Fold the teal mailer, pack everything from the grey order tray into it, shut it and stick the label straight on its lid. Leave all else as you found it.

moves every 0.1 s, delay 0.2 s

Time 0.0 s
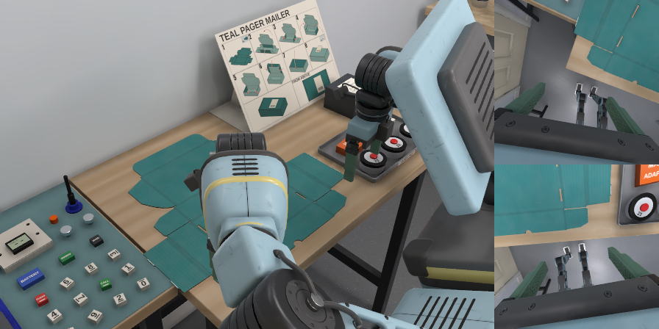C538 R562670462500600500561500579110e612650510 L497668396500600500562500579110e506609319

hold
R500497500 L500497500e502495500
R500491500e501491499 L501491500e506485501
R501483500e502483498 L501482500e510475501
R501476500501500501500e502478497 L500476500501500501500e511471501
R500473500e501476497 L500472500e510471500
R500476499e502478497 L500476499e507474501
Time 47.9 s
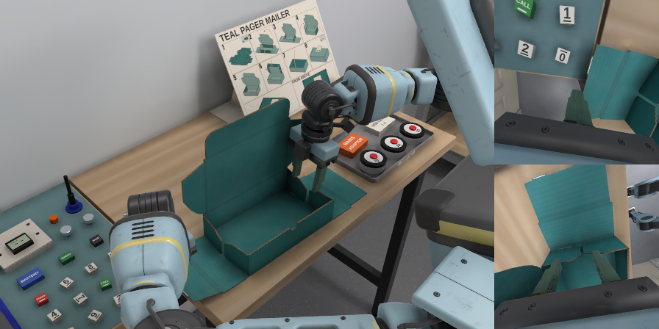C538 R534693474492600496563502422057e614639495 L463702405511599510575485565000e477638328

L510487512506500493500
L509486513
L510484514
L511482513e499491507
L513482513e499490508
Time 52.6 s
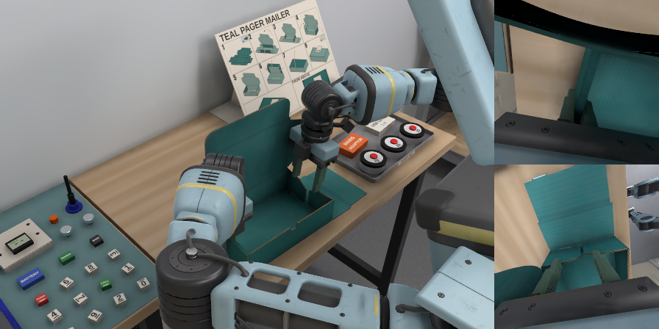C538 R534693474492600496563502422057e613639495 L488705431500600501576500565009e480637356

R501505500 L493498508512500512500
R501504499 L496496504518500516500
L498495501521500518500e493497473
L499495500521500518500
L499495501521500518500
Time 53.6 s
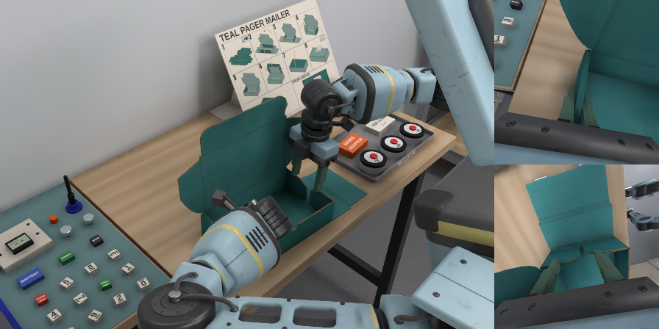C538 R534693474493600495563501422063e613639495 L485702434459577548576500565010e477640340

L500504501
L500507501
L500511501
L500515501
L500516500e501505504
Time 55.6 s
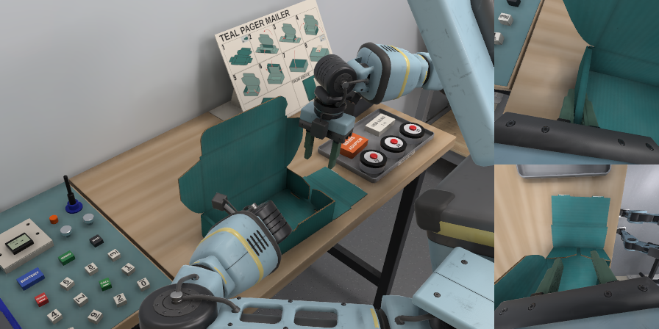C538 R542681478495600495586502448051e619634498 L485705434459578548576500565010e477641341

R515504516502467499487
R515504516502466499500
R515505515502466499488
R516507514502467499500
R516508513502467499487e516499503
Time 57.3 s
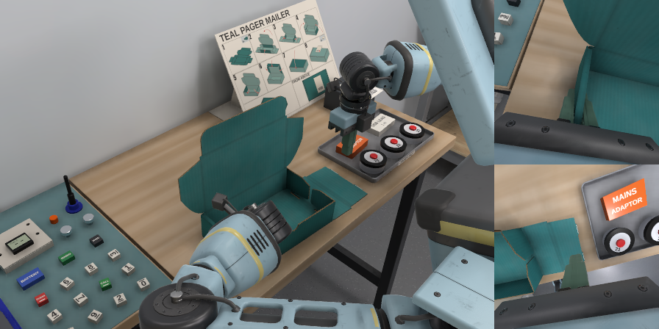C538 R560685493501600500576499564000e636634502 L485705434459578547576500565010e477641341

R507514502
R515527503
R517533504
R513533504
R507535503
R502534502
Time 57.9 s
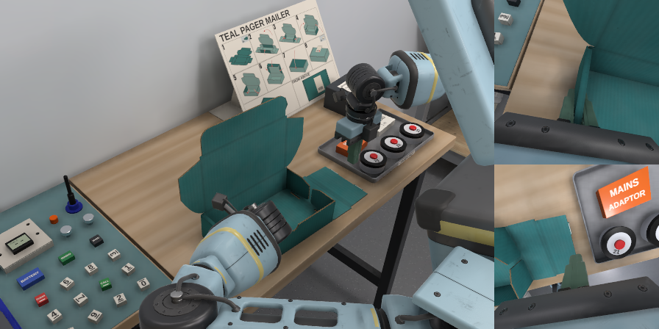C538 R566694494501600500577499564000e642638503 L485705434459578547576500565010e477641341

R499525501
R498514499
R494506497
R491503495
R493501496
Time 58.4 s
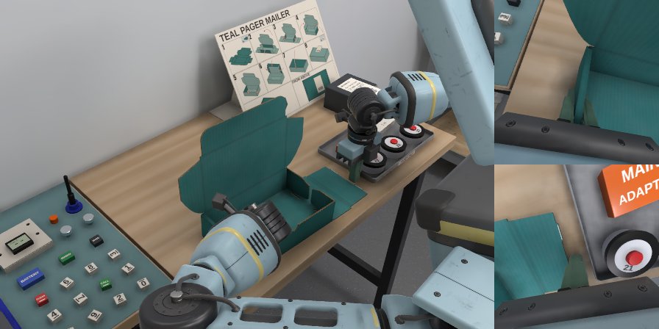C538 R568708494501600500577500564000e643645502 L485705434459578547576500565010e477641341

R496499498
R495495498
R495491497499500501500
R494489497497500503500
R493489496494500506500
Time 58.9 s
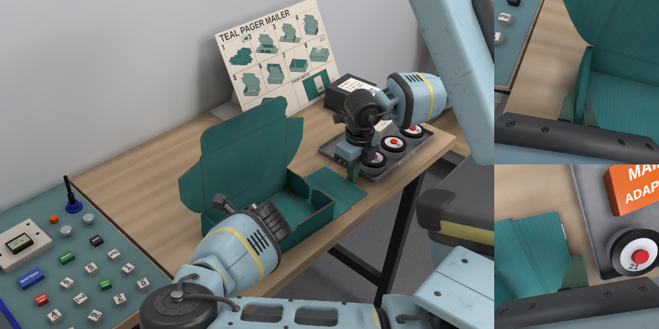C538 R566708493501600501577499564000e641645502 L485705434459578547576500565010e477641340

R492487495489500512500
R490486493485500518500
R489487492486500517500
R487488491490500513500
R487487491494500507500e503496501
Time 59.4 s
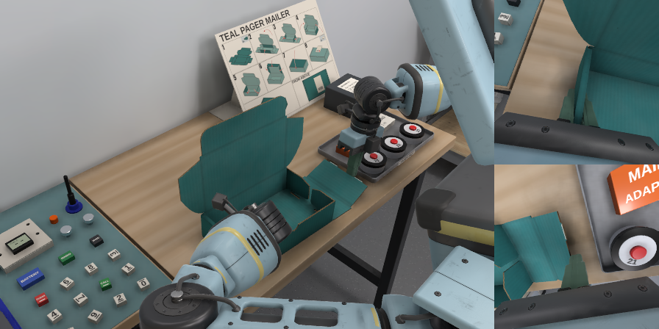C538 R564701491486598487576519563000e649644502 L485705434459578547576500565010e477641340

R488487491
R487484491499500501500
R486482490
R485483489
R484484488500500500517
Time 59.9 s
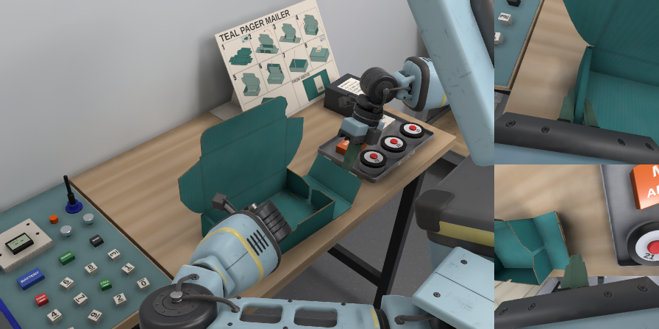C538 R559692487474594478572534560000e649642503 L485705434459578547576500565010e477641341

R482488487
R481492486499500500537
R480499486499500501500
R480505486499500501526
R481510486499500501500
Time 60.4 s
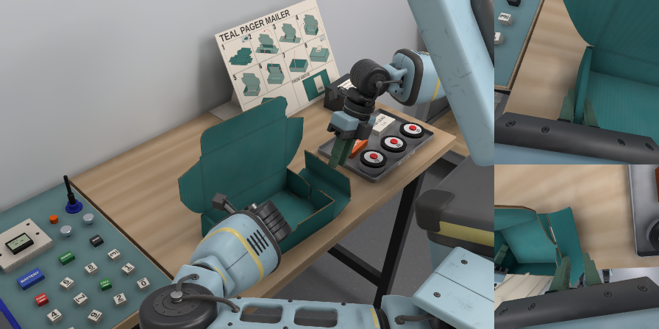C538 R550685479474594478572534560038e639641502 L485705434459578547576500565010e477641341

R481512486499500501514
R482514487499500501500
R484514489499500501505
R490510494
hold
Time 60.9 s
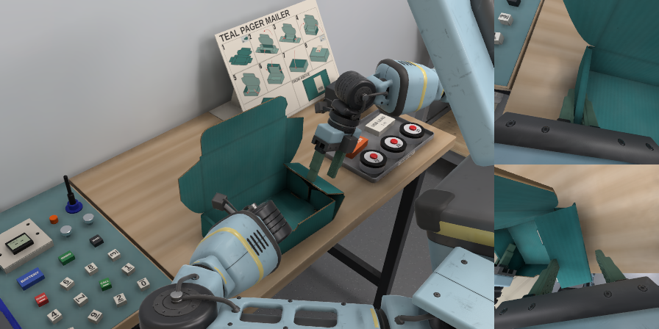C538 R541689472472593476572536560067e632644501 L485705434459578547576500565010e477641341

hold
hold
R494504498
R489506494500500500494
R487505492
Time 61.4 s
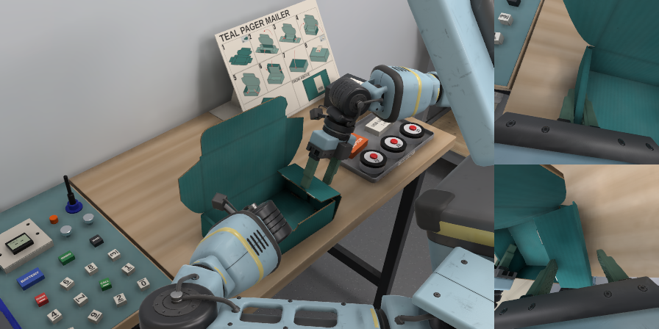C538 R539692470472593476571537559072e630645500 L485705434459578547576500565010e477641341

R488504493502500497487
R491505497506500492500
R494507502510500488500e472486491
R495509504512500486500
R496510505512500487497
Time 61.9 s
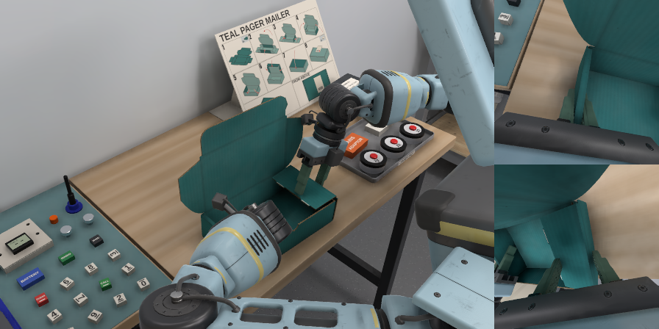C538 R534693467477595480573531561056e621644498 L485705434459578547576500565010e477641341

R498513505510500488500
R500514506508500491495
R501515505505500495500
R502515504501500498492
R503514504
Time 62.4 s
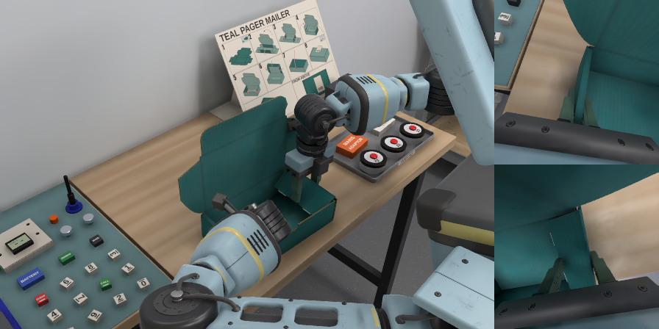C538 R533699468499600498576502564048e608640492 L485705434459578547576500565010e478640341

R503512505500500500490
R503510505
R503507505500500499491
R503506505
R503504505500501499490
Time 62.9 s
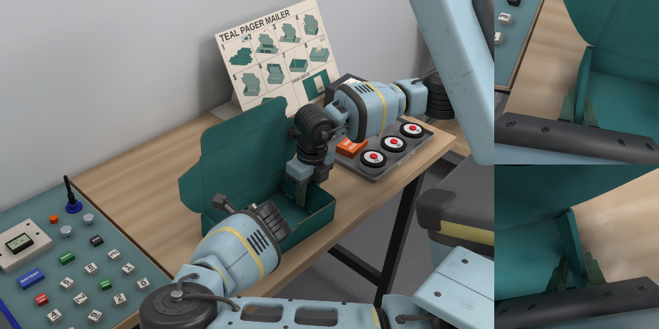C538 R535704470500600500576501565031e609642492 L485705434459578547576500565010e477640341

R503503505
R502501504500500500491
R502500504
hold
hold
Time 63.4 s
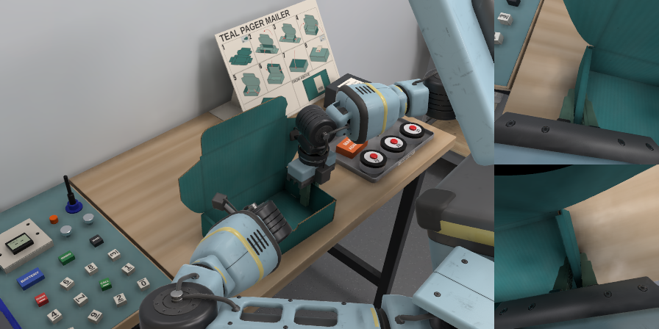C538 R536706471500600499576501564014e610643493 L485705434459578547576500565010e477640341

R501500503501500499494
hold
R500500503500501499495
R500500502500501500495
R499500502500500500495
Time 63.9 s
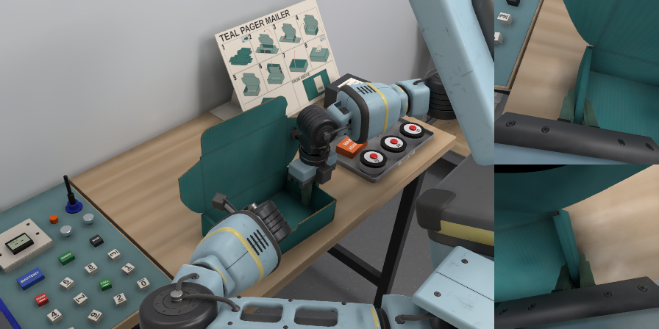C538 R537706471500600500576500564010e610643493 L485705434460578548576500565010e477640341

hold
hold
hold
R495499507503500502514
R491498511507500506506
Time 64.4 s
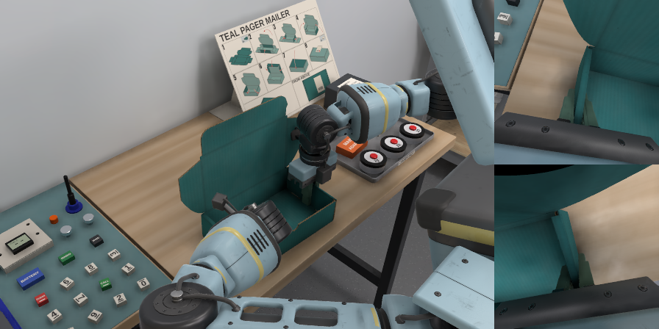C538 R537706471500600500577500564009e610643493 L485705434460578548576500565010e477640341

R492498511514500511500
R497498506519500515500
R499496505521500518500
R500496504521500518500
R500496504522500518500
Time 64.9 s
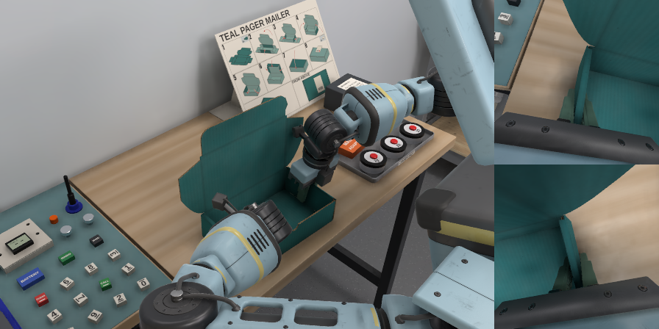C538 R534704474486597518576499564016e612641494 L485705434459578547576500565010e478640341

R499496503520501517493
R500497503512501510500
R500499503505500503500
hold
R500501503
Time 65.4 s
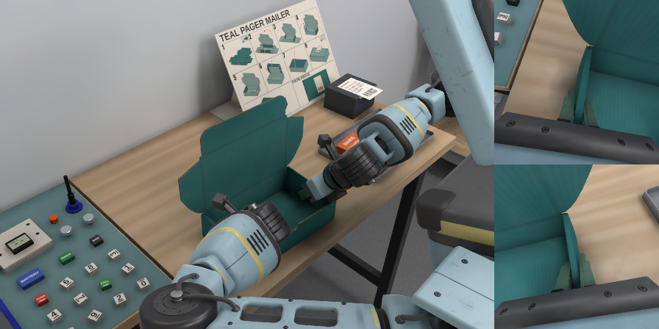C538 R534702474459577548577500564011e615642495 L485705434460578548576499565010e477640341

R500504503
R500508503
R500511503
R500513502
R500517502
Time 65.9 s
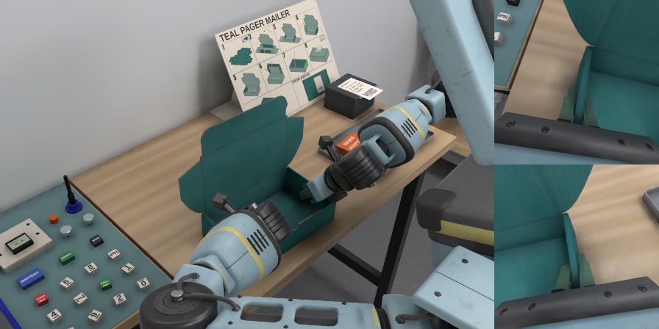C538 R534703474459577549576500565010e615643495 L485705434459578547576500565010e478640341

R500520502
R500519502
hold
hold
hold
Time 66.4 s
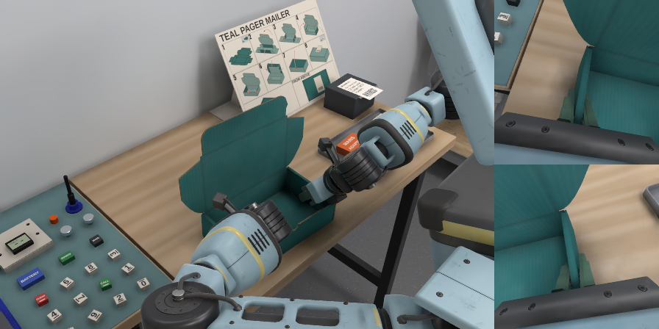C538 R534705474460578548577500564010e615644495 L485705434459578547576500565010e478640341

R498502502500500500500 L498502502500500500500
hold
hold
hold
hold
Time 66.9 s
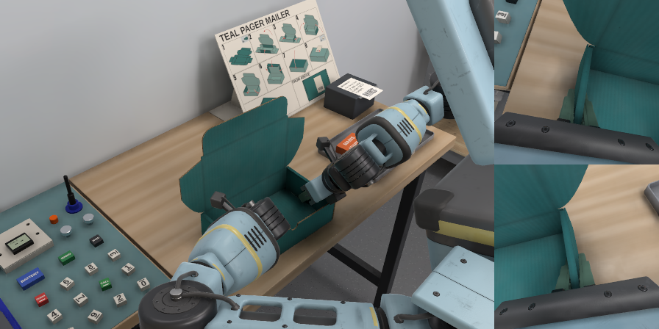C538 R534705475461580546577500564010e615643495 L485705434461580546576500565010e477640341

hold
hold
R500500501500500500500 L500500501500500500500
hold
R499501500 L499501500
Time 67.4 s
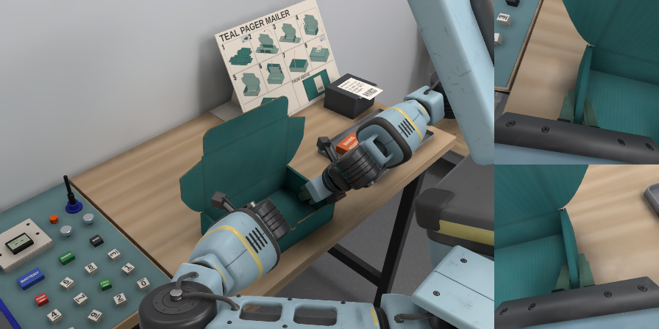C538 R534704475460579547577500564010e615643495 L485704434460579547576500565010e477640341

hold
hold
hold
hold
R500504500500500500508 L500504500500500500508
R501511500502500501500 L500511499501499502500
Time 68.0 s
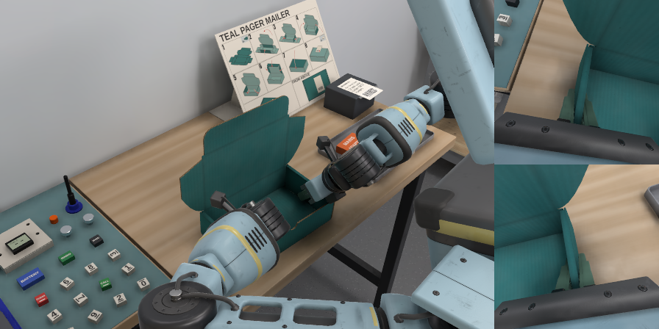C538 R534704475460579547577500564010e615643495 L484704434460579547576500565010e477640341

R501516500503500501500 L501516498502499503500
R503516500502500500500 L502517497
R503513499502500500508 L502514497500500501508
R502505500 L502506498
R501494499502500501500 L502494497501500502500
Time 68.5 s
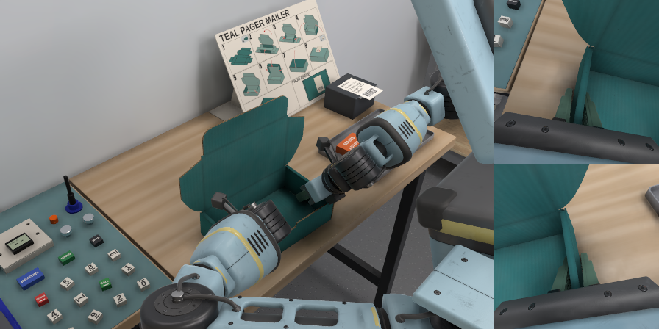C538 R533705475459578547577501564018e615643495 L484704435459578548576500565018e478641341

R503478497501500500500 L504479495501500501500e498488495
R505463494500500499505 L505463494499500500505e498478495
R507459491498500498500 L507460492497500498500e499475495
R511464495497500498500 L505462492497499495500
R521472507498501498500 L500463492498496491500
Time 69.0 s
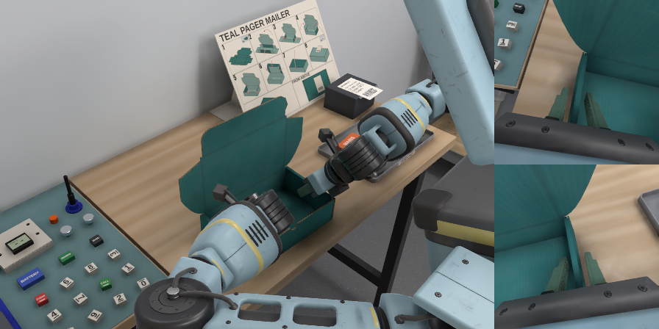C538 R535696473462580546577500564031e615639496 L486696432460580546576501565031e477636339

R531481520 L496465493498493486503
R536491527 L496471494497489478500
R537500530498500499510 L497476494497485471500
R536506531494500495500 L496478496498485469500
R535508532491500492520 L495478496498485469504e500496495
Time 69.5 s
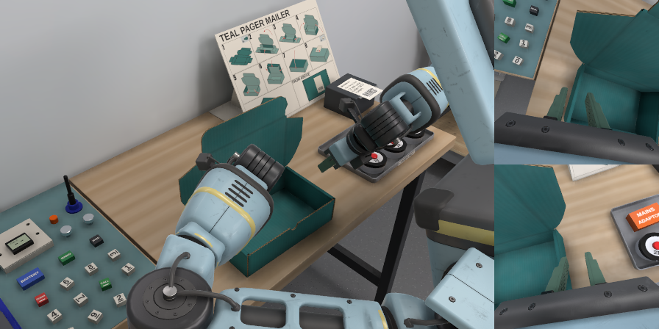C538 R548683479464582544577500564031e630631501 L486677428476589538567487573034e477626334

R535508532490500491500 L494479495497485469500e500497497
R536508532490500491519 L493478496497485469500
R535508532490500492500 L491479497498485469500
R535509532489500491512 L489481497498484469505
R535509531489500491500e527498495 L487482497497485469500
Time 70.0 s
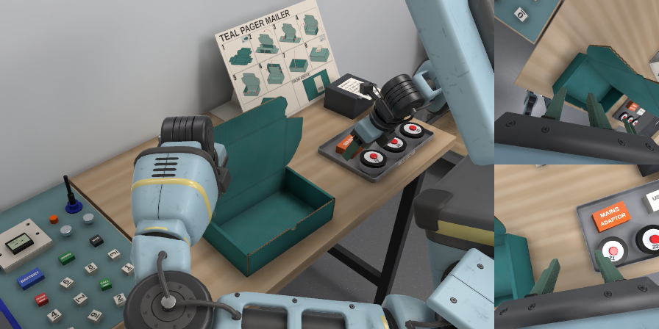C538 R570686498476593529577500564074e659631503 L483662426524591534523461589038e477625332

R536509532490500491500e524497495 L486482498497485469500
R536509532490500491500 L486482499498485470500
R536509531490501491500 L485485500497484469504
R535507531490501491500 L484482502498484469500
R531507528491500492500 L484485505498485469500
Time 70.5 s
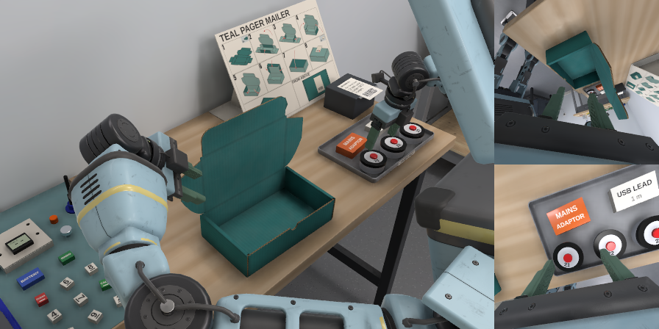C538 R587691513490599512576500565083e670631500 L476653424557571541479464591043e477628334

R517504516 L484488510498485470500
R505502505499500498500 L483492517498486472504e503521518
L482496525498489478500e506521533
L484500527498492484500e508513539
L491500517e506505524
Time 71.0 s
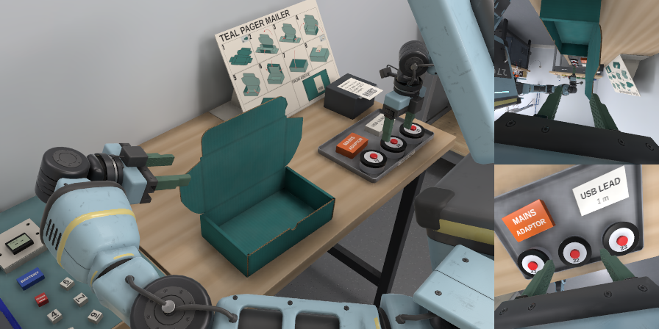C538 R599693524500600499577500564083e672632500 L466644430574531560439495579051e478638344

L498501505e502501507
hold
hold
L500502501500500500500
L500501501
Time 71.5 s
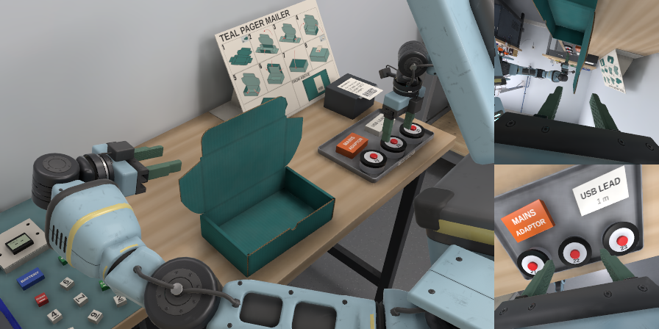C538 R599693524501600500577500564083e672632500 L463644436574525563435502576051e479639351

R501500500
R501500499
hold
hold
R499512500
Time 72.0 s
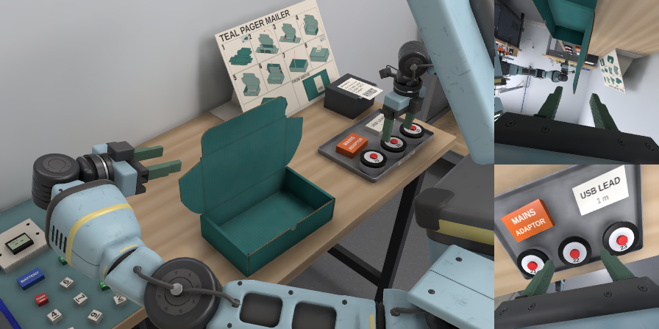C538 R599693524501600500577500564083e672632500 L463644436574525563435502576051e479639351

R498523500
R499528501
R500525500
R500518500
R500509500
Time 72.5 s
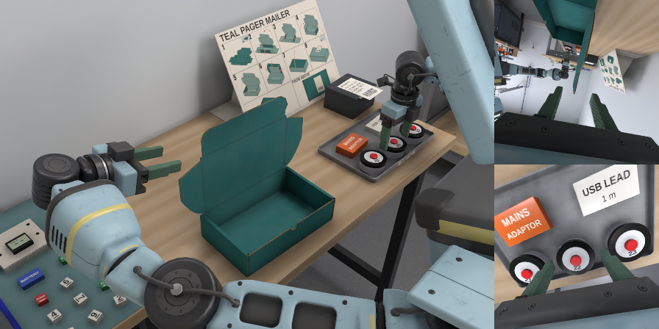C538 R599701524501600500577500564083e671634500 L463644436574525563435502576051e479639351

R500504500
hold
hold
R500499500500500500480
hold
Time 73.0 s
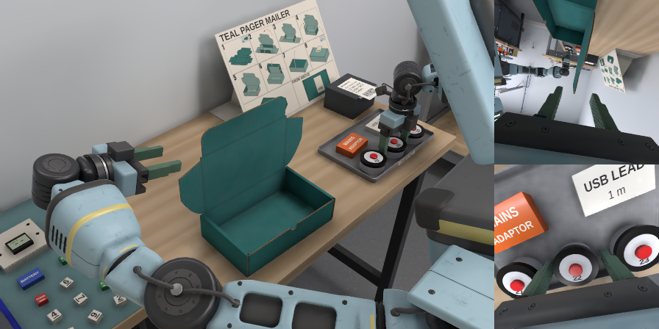C538 R599706524501600500577500564083e670636500 L463644436574525563435502576051e479639351

hold
hold
hold
R500500500500500500493
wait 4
R500499499
hold
hold
hold
R500477500e502489500
R499455499
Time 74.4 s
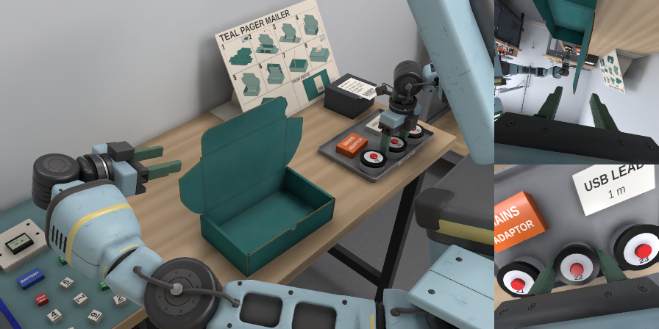C538 R599706524501600500577500564069e671636500 L463644436574525563435502576051e479639351

R492448493
R484456484
R474470474
R467484467
R464494463e470494505
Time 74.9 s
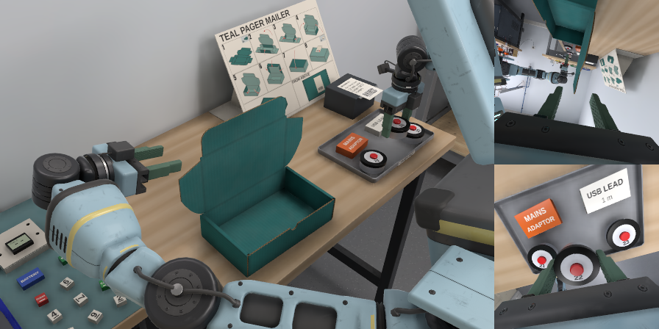C538 R596687521500600500577500564069e670630500 L463644436574525563435502576051e479639351

R462497462e467493504
R462498462
R462499462
R462499462
R463498462500500501500
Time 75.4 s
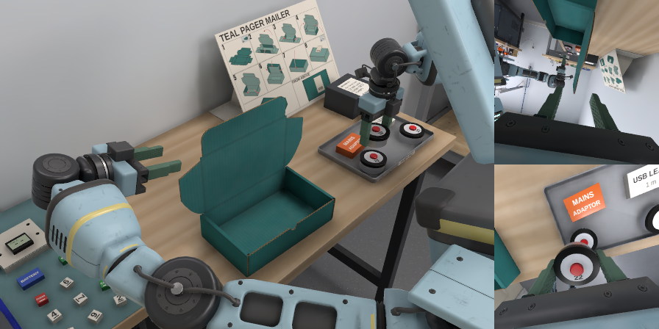C538 R576682501501600500577499564069e653627503 L463644436574525563435502576051e479639351

R463499462e459496495
R462500462
R462500463
R462501463
R462504463
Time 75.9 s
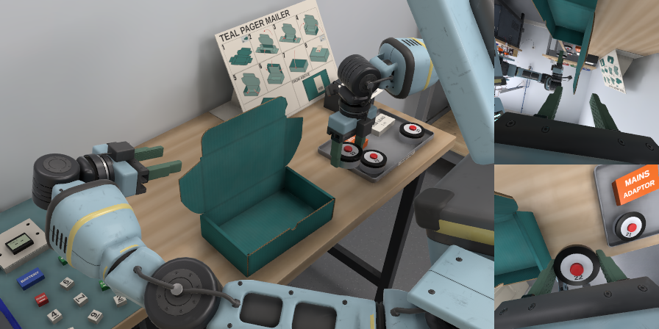C538 R556682480501600500577499564069e630626501 L463645436574525563435502576051e479640351

R462506464
R461508464
R464508467e461501476
R478504479
R493500493
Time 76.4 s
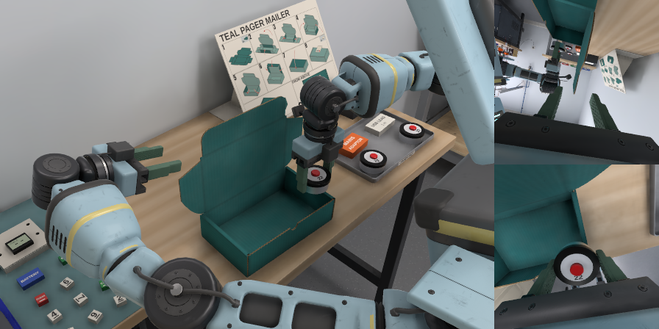C538 R535684461501600500577499564069e605627491 L463644436574525563435502576051e479639351

hold
hold
hold
hold
R500517500
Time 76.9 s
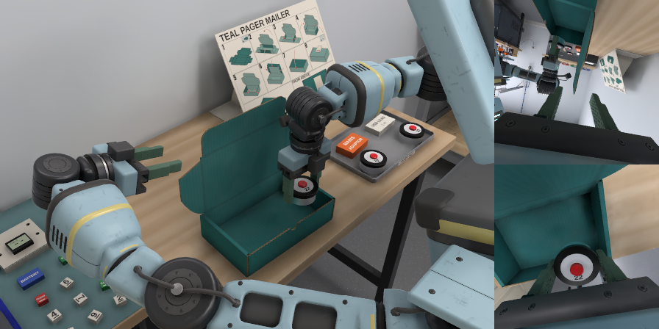C538 R529686455500600500577500564069e599627487 L463644436574525563435502576051e479639351

R501534501
R501542501
R500538500
R500527499
R500514500500500500514
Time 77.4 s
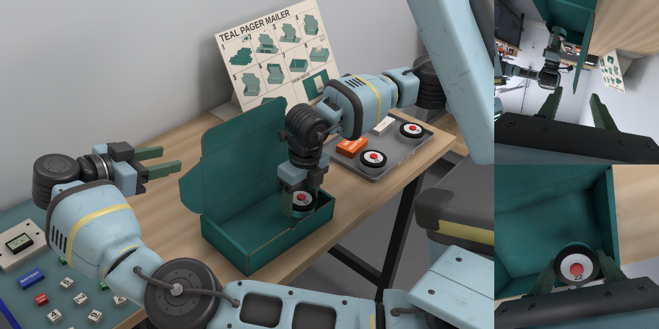C538 R529700455501600500577500564069e599636487 L463644436574525563435502576051e479639351

R500506501500500500505
hold
hold
hold
hold
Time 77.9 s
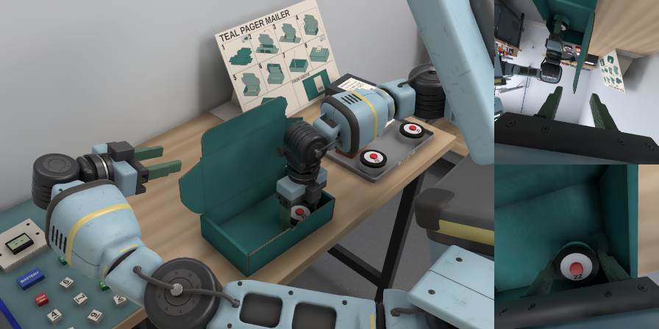C538 R529706455501600500577500564074e599638486 L463644436574525563435502576051e479639351

R500477500
R501454501
R505447505
R513455510
R525469521
R536484530500500500500
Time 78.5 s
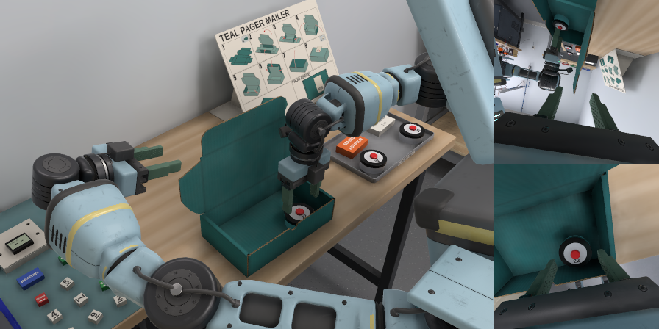C538 R530690456500600500577500564074e600630488 L463644436574525563435502576051e479639351

R541495536501500501500e546494523
R541500537502500502503
R540502537503500502500
R538503537503500502500
R538506538503500502500
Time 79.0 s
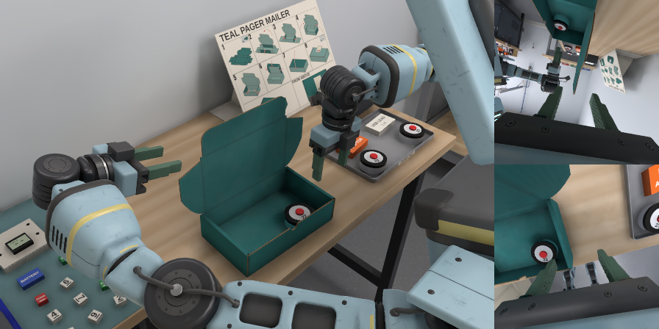C538 R549682472498600501577500564078e622625499 L463645436574525563435502576051e479640351

R538507539503500502503
R538507539503500502500e548503503
R538507539503500502500e547503500
R537507539503500502500e545503497
R537507539503500502503
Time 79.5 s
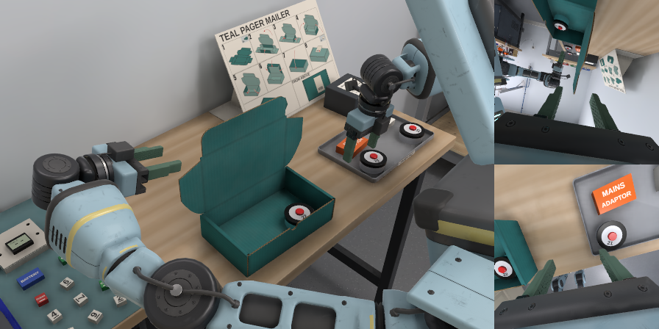C538 R569685493494600507577500564080e649627503 L463644436574525563435502576051e479640351

R537506539503500502500
R538507539503500502500
R538507539503501502500
R537507538503501502500
R537507539503500502500
